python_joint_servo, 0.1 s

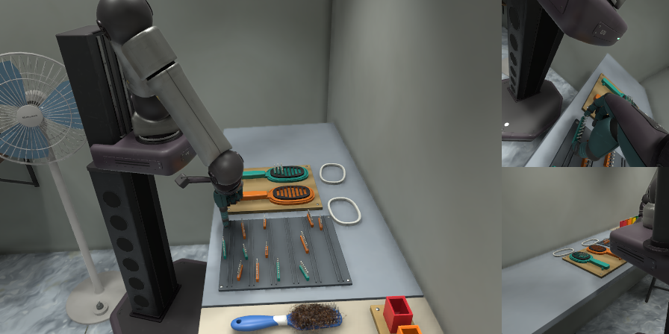R joints 63 46 29 117 -2 54 -146, 288 -124 45, 0 0 -100, -38 93 0, 34, tips 15 12 125, 15 79 125, 7 44 72, -10 41 64, -21 39 58. Torso joints 687. Base. Camera 604 -876 647, -26 83 -49, 96 27 -6
arm.servo_j([1.103, 0.799, 0.510, 2.043, -0.041, 0.939, -2.550])
arm.gripper.move(0.034)
arm.move_thumb(0.015, 0.012, 0.125)
arm.move_index(0.015, 0.079, 0.125)
arm.move_middle(0.007, 0.044, 0.072)
arm.move_ring(-0.010, 0.041, 0.064)
arm.move_little(-0.021, 0.039, 0.058)
torso.move(0.687)
base.move(0.000, 0.000, 0.000)

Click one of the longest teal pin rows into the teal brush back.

arm.servo_j([1.060, 0.662, 0.574, 2.079, 0.031, 1.003, -2.447])
arm.gripper.move(0.031)
arm.move_thumb(0.015, 0.014, 0.124)
arm.move_index(0.015, 0.077, 0.125)
arm.move_middle(0.007, 0.044, 0.073)
